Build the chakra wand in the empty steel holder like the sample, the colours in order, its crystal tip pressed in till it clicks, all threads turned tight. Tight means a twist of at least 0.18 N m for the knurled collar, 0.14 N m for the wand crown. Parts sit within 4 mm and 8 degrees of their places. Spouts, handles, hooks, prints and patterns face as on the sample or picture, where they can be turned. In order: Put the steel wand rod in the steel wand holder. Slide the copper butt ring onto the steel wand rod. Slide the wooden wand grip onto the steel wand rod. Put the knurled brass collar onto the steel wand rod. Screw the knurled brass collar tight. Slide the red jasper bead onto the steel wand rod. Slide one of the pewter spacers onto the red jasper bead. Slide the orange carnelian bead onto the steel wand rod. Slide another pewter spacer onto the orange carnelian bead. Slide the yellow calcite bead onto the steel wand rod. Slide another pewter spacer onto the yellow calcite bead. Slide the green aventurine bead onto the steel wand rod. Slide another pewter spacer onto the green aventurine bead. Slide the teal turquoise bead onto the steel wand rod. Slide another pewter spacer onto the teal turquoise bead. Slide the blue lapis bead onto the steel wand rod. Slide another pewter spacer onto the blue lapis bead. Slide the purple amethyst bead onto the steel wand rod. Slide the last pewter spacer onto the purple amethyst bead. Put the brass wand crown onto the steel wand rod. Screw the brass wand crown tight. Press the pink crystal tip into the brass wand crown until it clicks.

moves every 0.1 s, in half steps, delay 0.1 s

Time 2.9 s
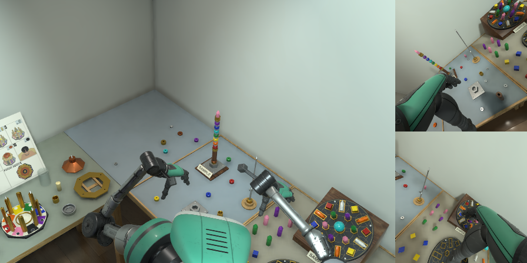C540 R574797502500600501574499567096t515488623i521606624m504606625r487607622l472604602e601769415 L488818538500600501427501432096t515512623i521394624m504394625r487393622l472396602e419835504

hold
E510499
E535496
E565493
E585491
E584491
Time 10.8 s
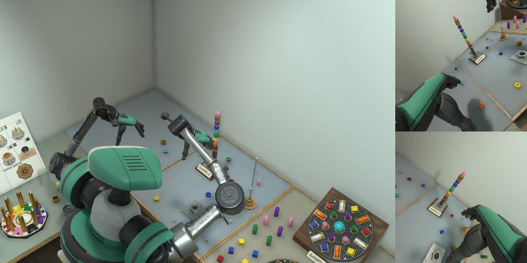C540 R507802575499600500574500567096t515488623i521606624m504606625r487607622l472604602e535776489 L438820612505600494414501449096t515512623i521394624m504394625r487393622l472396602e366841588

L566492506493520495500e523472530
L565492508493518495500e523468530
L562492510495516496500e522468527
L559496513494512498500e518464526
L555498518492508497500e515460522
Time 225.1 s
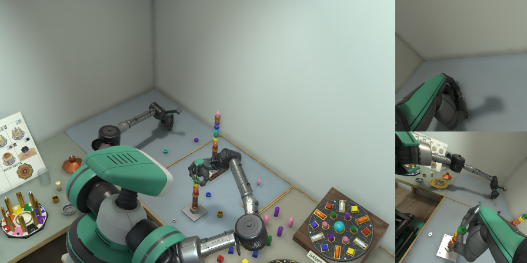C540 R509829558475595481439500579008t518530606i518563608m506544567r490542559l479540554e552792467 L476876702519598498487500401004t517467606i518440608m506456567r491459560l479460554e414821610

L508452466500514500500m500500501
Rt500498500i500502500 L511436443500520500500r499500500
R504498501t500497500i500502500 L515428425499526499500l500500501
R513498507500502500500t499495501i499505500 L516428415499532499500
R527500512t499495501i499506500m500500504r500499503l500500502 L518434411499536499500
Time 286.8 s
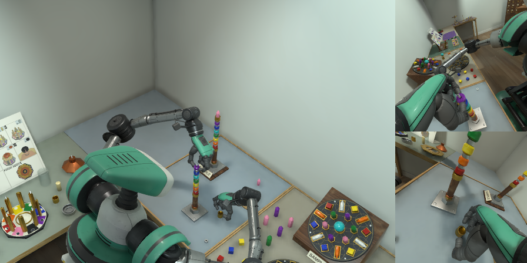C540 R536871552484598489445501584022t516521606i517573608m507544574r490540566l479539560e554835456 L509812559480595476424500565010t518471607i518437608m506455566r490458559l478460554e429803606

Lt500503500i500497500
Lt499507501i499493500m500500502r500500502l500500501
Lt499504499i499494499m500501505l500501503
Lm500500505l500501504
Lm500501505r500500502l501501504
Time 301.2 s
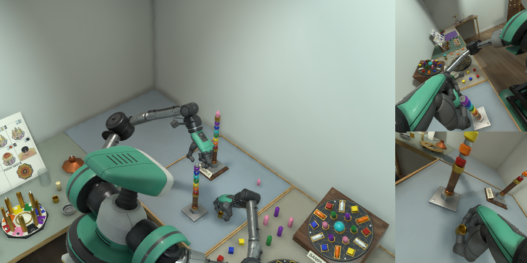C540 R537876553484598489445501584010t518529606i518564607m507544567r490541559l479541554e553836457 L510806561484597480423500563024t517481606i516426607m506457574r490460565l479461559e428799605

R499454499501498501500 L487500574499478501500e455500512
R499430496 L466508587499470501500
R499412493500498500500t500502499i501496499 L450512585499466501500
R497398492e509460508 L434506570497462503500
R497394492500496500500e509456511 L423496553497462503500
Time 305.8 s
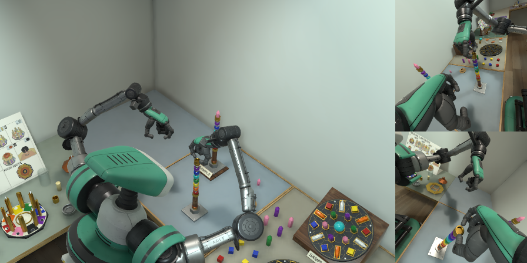C540 R509801559485598488439500579014t518526607i518566608m507544567r490541560l479541554e551804482 L469800589499595469400501503024t516481606i517426607m506457574r490460566l479461559e378805604

R499500499t499497500m500500506r500498503
Rr500499503l500500502
Rm499500503
Rr500500502l500500502
R499500499r500500502
R499502499m500500501l500500501
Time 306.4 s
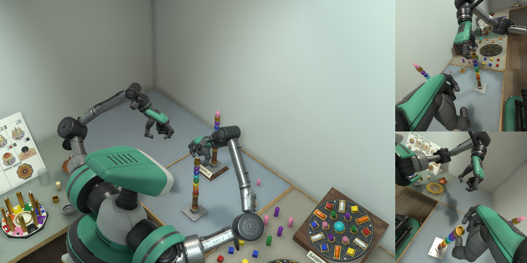C540 R509801559485598488439500579019t517523607i517571608m506543574r490540564l478540557e551804482 L469800589499595469400501503024t516481606i517426607m506457574r490460566l479461559e378805604

R497506497l501499502
R499510496
R500510497r500500501l500499501
R500508500t501505500i501495500
R499506501
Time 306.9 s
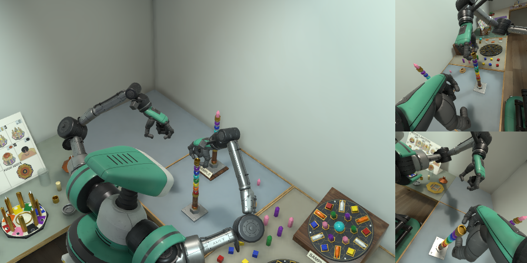C540 R509803558485598489439500579019t517523607i517571608m506543574r490540566l479539559e552805481 L469800589499595469400501503024t516481606i517426607m506457574r490460566l479461559e378805604

R499504499i500495500
R499502499t500502500i500495500
Ri500495500
R500500500t500502500i500497500
Rt500500499i501498499m500500499
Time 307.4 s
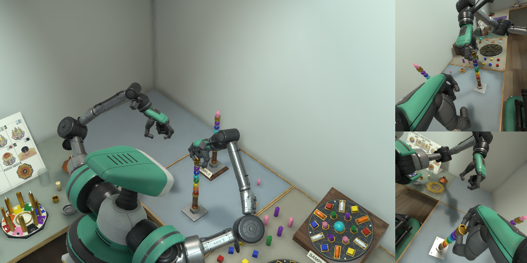C540 R509804558485598488439500579011t517528607i518564609m506543574r490540566l478539559e552805481 L469800589499595469400501503024t516481606i517426607m506457574r490460566l479461559e378805604

Rt500503498i501496497m500500497r500500498l501500498
Rt500505497i501494496r500500497
Rm500500497l501501497
Rt500506498i501492497m500500497r500500497
Rm500500497r500500497l501500498
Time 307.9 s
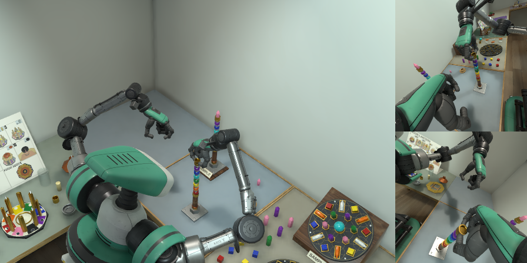C540 R509804558485598488439500579009t517529606i518564608m506543570r491540563l479540556e552805481 L469800589499595469400501503024t516481606i517426607m506457574r490460566l479461559e378805604

Rm500500497l500500498
R500500500500506500500m500500497r500500497l500500498
R500500500500520500500
R500498497500540500500m500500497r500500497l500501498
R501500496500566500500
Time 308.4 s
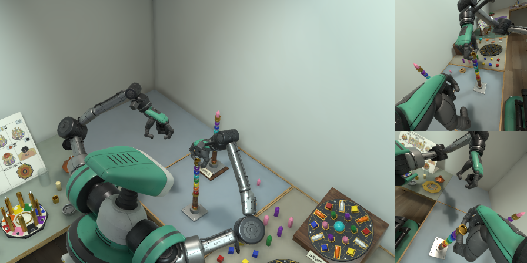C540 R509804558484598491451500587009t517529606i518563608m506543566r491540559l479540554e553805478 L469800589499595469400501503024t516481606i517426607m506457574r490460566l479461559e378805604

R501500496500586500500
R499500496499596499500m500501498r499501499l500501498e502458452
R497500497499602499500
R499500499500604500500
R499500499500606500500t501506497m500501499r500501499
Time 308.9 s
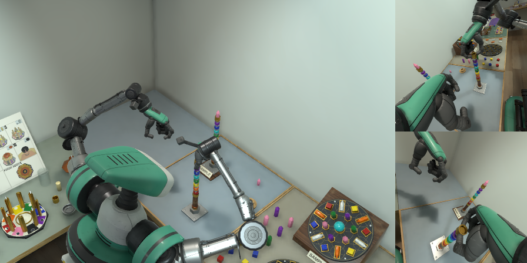C540 R509804558482598506533500594010t517529606i518563608m506544563r490540557l478542551e553795468 L469800589500595469400501503024t516481606i517426607m506457574r490460566l479461559e379805604

R497500497500606500500e469432529
R497500497499602499500e458424540
R496500499497596500500r500502499e445412536
R497500500499582499500t500503498i501495498r500501500e441414526
R499500499500562500500t500501500i500499500r500499500e452438517
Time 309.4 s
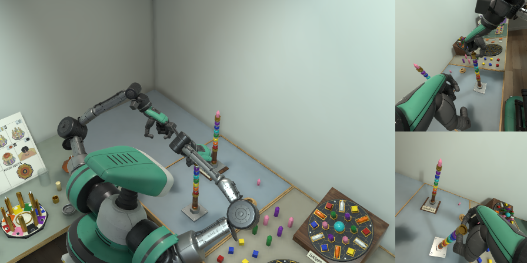C540 R509804558492598517591500541010t518529606i518563608m506545562r490542556l478542551e545779475 L469800589499595469400501503024t516481606i517426607m506457574r490460566l479461559e378805604

R499500499500532500500t500499500i500501500e472466509
R501500499499496501500t500498500i500502500r500499500
R501500499499462501500t500497500i500502500
R503500500500432500500t500497500i500503500e538536456
R501498501501412501500t499495500i499505499m500499504r500500503l500499501
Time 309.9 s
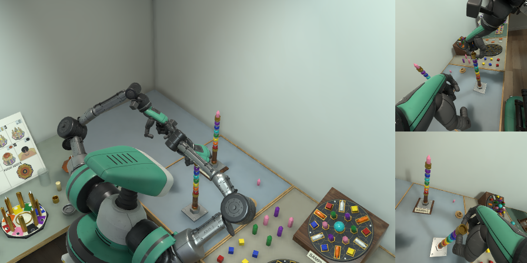C540 R509804558491598516589500546014t518526607i518566608m506545562r490541556l478542551e542774472 L469800589500595469400501503024t516481606i517426607m506457574r490460566l479461559e378805604

R501500501501400501500t499497500m500499506r500499504l500498505
R501498501501396501500r500499507l500499504e542566457
R501498501501394501500i500501500m500500506l500499503
R500498503501392501500m500500505r500500503l501498503
R500500503501392501500m500499505r500500502l501498503
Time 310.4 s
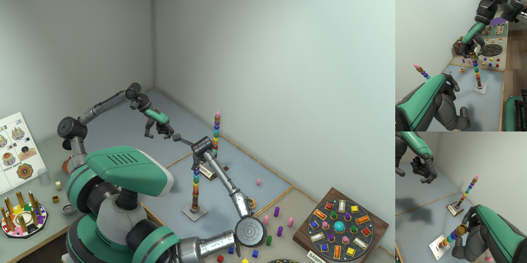C540 R509804558482598502517501599019t517523607i517571607m506544571r490540564l478539556e552791464 L469800589500595469400501503024t516481606i517426607m506457574r490460566l479461559e378805604

R501500504501392501500r500500502e509546540
R500498503501392501500
R497498503501394501500m500500501r500501501l500501501
R497498503501394501500e478514585
R497500503501396501500l500501501
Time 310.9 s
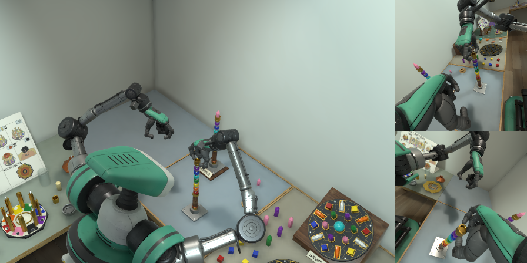C540 R509804558487598486429500570019t517523607i517571608m506543574r490540566l479539559e551800481 L469800589499595469400501503024t516481606i517426607m506457574r490460566l479461559e379805604

R497500500501400501500l500500501e461494582
R497502500500416500500
R499498501501438499500
R500498500500462500500
R499498499500484500500
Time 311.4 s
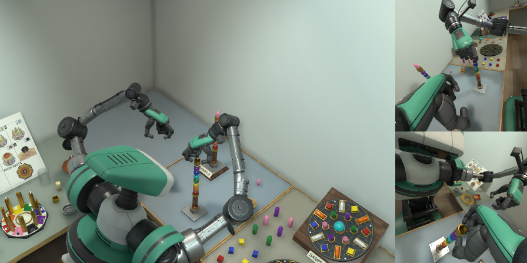C540 R509804558497598481401500514019t517523607i517571608m506543574r490540566l479539559e543799496 L469800589499595469400501503024t516481606i517426607m506457574r490460566l479461559e379805604

R499500499
hold
hold
hold
R503500497t500502500i500498500
R504498496t500505500i500495500
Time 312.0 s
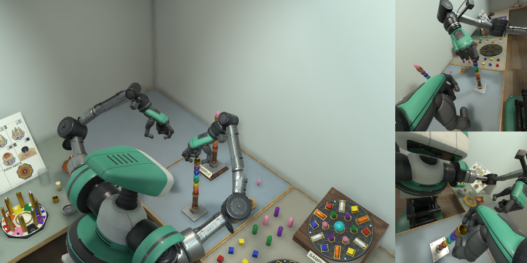C540 R509804558498598481401500510019t517523607i517571608m506543574r490540566l479539559e542799498 L469800589499595469400501503024t516481606i517426607m506457574r490460566l479461559e379805604

hold
Ri501495500
R500500500i501495500
R500500500500502500500t501501500i501495500
R500500500500514500500t500498500i500499500
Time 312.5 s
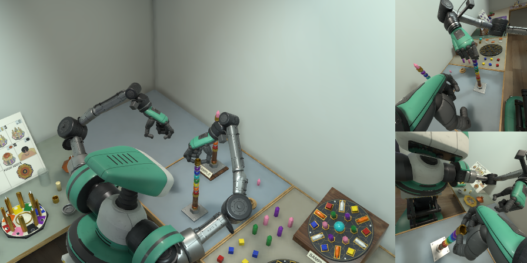C540 R509804558498598481401500511011t517528607i518564608m506543574r490540566l479539559e542799497 L469800589500595469400501503024t516481606i517426607m506457574r490460566l479461559e378805604

R501500499500532500500t500501499i500498499m500500499l500500499
R501500499500558500500t500505497i500496497m500500497r500500497l501500497
R501500499500580500500i501494497e540500422
R503500497499594499500m500500497
R501500496499602499500t501506498i501492497m500500497r500500497l501500497
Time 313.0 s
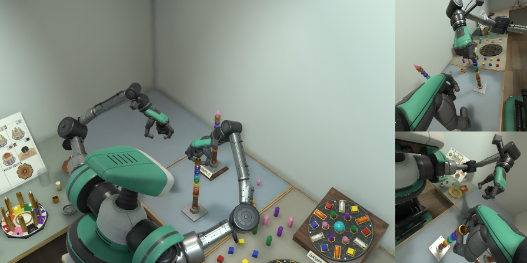C540 R509804558490598484416500554009t517529606i518564607m506543572r491540563l479539557e548800487 L469800589499595469400501503024t516481606i517426607m506457574r490460566l479461559e378805604

R500500497500608500500m500500497
R500500497500608500500m500500497r499500497e512470414
R500500497500608500500m500500497r499500497l500500498
R499502496501606499500
R497502497500606500500t500505498m500500497r500501497l500501498e481442470
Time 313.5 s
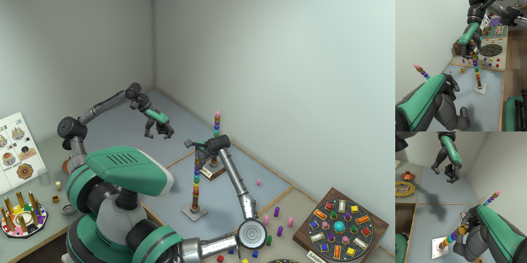C540 R509804558481598501505500600009t518529606i518564608m506543567r490540559l479539553e552791463 L469800589499595469400501503024t516481606i517426607m506457574r490460566l479461559e378805604

R499502499499608499500
R499502499499608499500
R496502499499606499500m500501498r500501499l500501499e455428537
R496502499499602499500
R497502500499594499500t500504499i501494498
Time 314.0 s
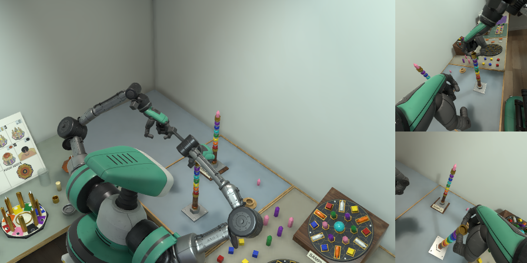C540 R509804558489598516584500555009t518530606i518564608m506544563r490541557l479541551e543774468 L469800589499595469400500503024t516481606i517426607m506457574r490460566l479461559e379805604

R499502499499572499500t500501499i500498499m500499501
R499502499497546500500t500499500i500501500r500499500l500499501
R499502499499510501500t500498500e490492507
R500500500499476501500t500497501i500502500
R501500499499444501500t500497501i500503500
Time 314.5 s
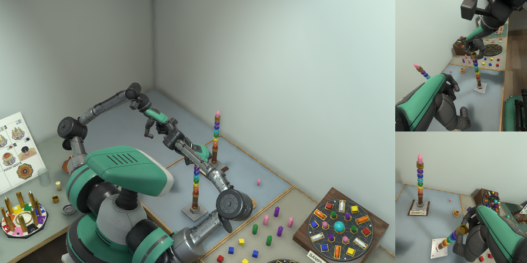C540 R509804558495598519597500526011t518528606i518565608m506543564r490541557l478540552e537769475 L469800589499595469400501503024t516481606i517426607m506457574r490460566l479461559e379805604

R501500499500420500500t499495500i499506500m500500502r500500501l501500501
R503500500501404501500t499497500i499504500m500500505r500500504l500500503e550560446
R501498501501396501500m500500506r500499504
R501498501501394501500m500500506r500500506l500499505
R501498501501394501500m500500505e531564488
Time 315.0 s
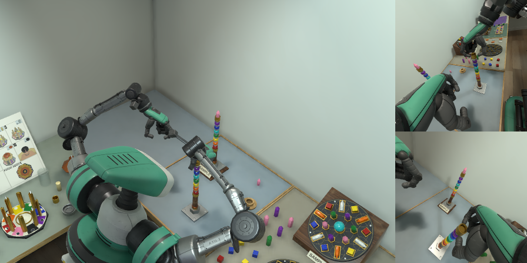C540 R509804558483598507542500591018t517524607i517570608m506543570r490540562l478539555e550785463 L469800589500595469400501503024t516481606i517426607m506457574r490460566l479461559e379805604

R503498503501392501500r500501503l501500504
R500498503501392501500r500500502l501500502
R500502503501392501500
R500500503501394501500l500500501e496534569
R500498503501392501500
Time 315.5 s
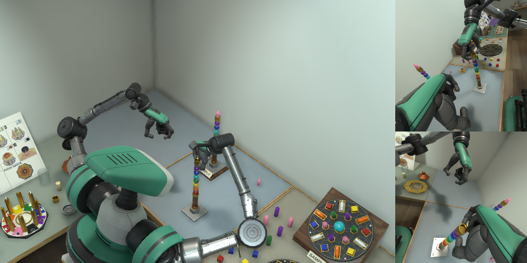C540 R509804558483598492458500591018t517524607i517570608m506543574r491540565l479539559e553796469 L469800589499595469400501503024t516481606i517426607m506457574r490460566l479461559e378805604

R499498501501394501500t500503500i500497500
R497500500500400500500t501505500i501495500e466504589
R497500500500408500500i501495500r500500501
R497500500500428500500i501495500
R497500500500454500500t500502500i500495500
